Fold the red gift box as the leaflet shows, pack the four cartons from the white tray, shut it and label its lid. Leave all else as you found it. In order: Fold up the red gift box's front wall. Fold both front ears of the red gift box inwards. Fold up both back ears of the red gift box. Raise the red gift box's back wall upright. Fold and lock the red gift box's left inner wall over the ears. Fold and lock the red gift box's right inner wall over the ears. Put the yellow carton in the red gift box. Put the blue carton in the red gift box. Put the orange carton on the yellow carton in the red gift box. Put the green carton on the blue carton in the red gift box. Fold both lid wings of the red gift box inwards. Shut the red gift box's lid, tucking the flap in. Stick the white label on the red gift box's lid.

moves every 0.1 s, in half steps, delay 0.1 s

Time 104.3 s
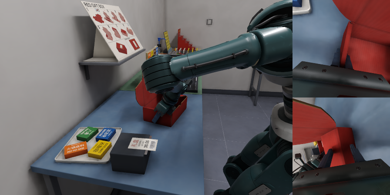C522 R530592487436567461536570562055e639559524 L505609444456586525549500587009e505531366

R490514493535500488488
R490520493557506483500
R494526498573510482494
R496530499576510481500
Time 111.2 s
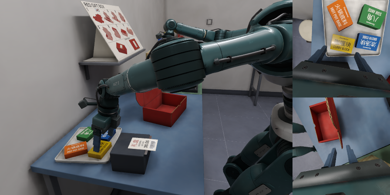C522 R522556507483594470412500548032e603527526 L456599393477597508533500595088e511518333

hold
L500500500500500500497
hold
L499498502500502500500
L499498502
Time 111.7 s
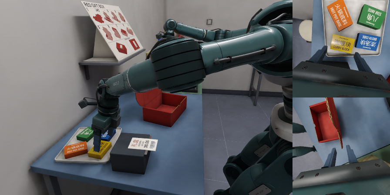C522 R522556507483594470412500548032e603527526 L456599393477597508533500595085e511518333

L499496502500502500500
hold
hold
hold
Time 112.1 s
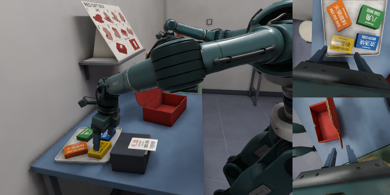C522 R522556507483594470412500548032e603527526 L455598393477597508534500594085e511517333

L495518504
L491536506
L492544504
L493536503e493510517
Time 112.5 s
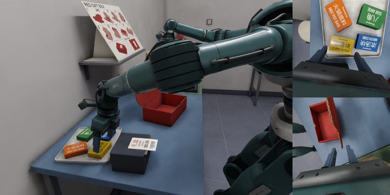C522 R522556507483594470412500548032e603527526 L455602394477597508534500594085e510519335

L497524501e495504511
Re503494502 L498512499
L500506500
hold
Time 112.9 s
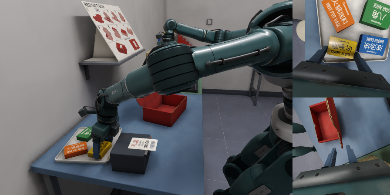C522 R522556507483594470412500548032e603527526 L454608394477597508534500594085e509520338

hold
L500500500500500500497
hold
L500498500500500500497
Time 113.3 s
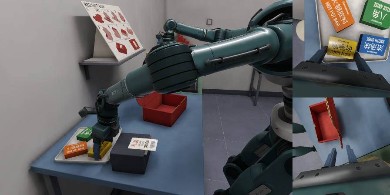C522 R522556507483594470412500548032e604526526 L454608394477597508534500594082e509520338

hold
L500500500500500500497
hold
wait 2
L500478500
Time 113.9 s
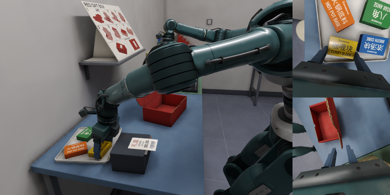C522 R522556507483594470412500548032e604526526 L454608394477597508534500594080e509520338

L503452499
L507422507500502500500
L515404517500504500500
L535410534500506500500
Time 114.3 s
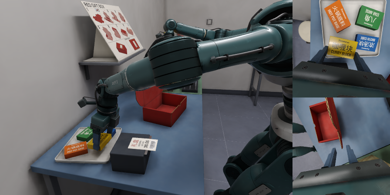C522 R522556507483594470412500548032e604526526 L455596395477597508535500594080e510517335

L560430543500508500500
L584460543500508500500
L601482533501508498500
L608496526501508498500
